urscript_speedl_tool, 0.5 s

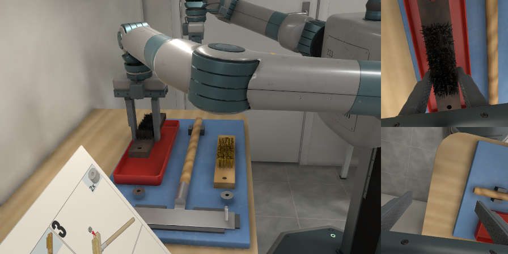R 13 337 1124, 0 100 0, -6 0 -100, 128. L -135 415 801, 0 100 0, 99 0 -12, 49. Camera 505, -2 44 90, 100 4 0

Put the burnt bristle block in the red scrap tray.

speedl(in_tool([0.000, 0.000, 0.000, 0.00, 0.00, 0.00]), a=5) # right
rq_move(0) # right
speedl(in_tool([0.000, 0.002, 0.065, 0.00, 0.00, 0.00]), a=5) # left
rq_move(184) # left
